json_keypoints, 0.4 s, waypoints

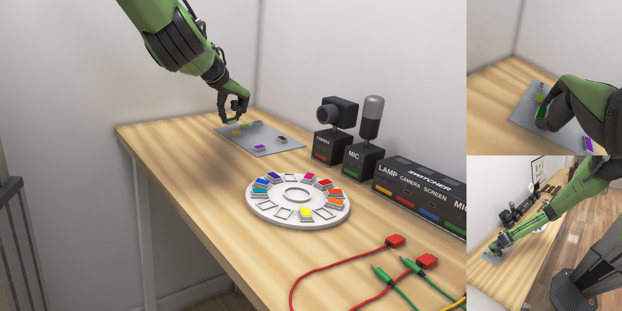R 443 -486 902, 14 2 -99, 46 -88 5, 15, tips 15 24 124, 15 63 125, 7 44 67, -10 41 59. Base. Camera -601 -437 1245, 91 -5 -41, -4 -100 3
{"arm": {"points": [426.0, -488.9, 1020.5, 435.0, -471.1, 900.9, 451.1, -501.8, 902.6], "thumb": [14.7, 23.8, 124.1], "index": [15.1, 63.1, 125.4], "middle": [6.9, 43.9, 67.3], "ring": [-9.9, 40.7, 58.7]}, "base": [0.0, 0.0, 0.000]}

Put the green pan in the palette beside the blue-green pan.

{"arm": {"points": [349.4, -476.0, 1055.3, 361.4, -470.6, 935.5, 375.2, -486.2, 938.0], "thumb": [15.9, 38.8, 120.5], "index": [17.1, 50.2, 121.1], "middle": [6.9, 44.0, 63.8], "ring": [-10.0, 41.8, 56.6]}, "base": [-0.1, 0.0, -0.001]}
